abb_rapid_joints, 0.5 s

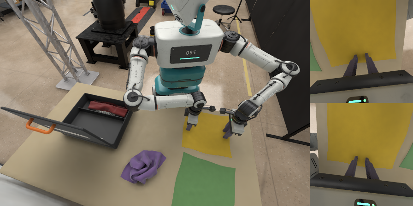R joints 75 14 -92 104 -106 88 20, 360 1 14, 0 0 -100, 94 -34 0, 30. L joints 77 46 -91 106 78 -82 -49, 434 204 14, 0 0 -100, -94 34 0, 31. Torso joints 395. Base. Camera 746 -230 780, -61 4 -79, 10 99 -2
T_ROB_R: MoveAbsJ [74.7,14.3,-92.2,104.4,-105.9,88.1,20.4], vmax, fine, tool0;
T_ROB_R: g_MoveTo 29.9;
T_ROB_L: MoveAbsJ [77.0,46.4,-91.5,106.3,78.2,-82.3,-48.9], vmax, fine, tool0;
T_ROB_L: g_MoveTo 30.7;
Set_torso [394.9];
Set_base [0.0,0.0,0.0];

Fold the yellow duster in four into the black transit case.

T_ROB_R: MoveAbsJ [74.5,14.2,-92.4,103.9,-106.1,87.9,20.1], vmax, fine, tool0;
T_ROB_L: MoveAbsJ [76.4,46.4,-91.8,106.0,77.4,-81.6,-49.0], vmax, fine, tool0;
T_ROB_L: g_MoveTo 31.2;
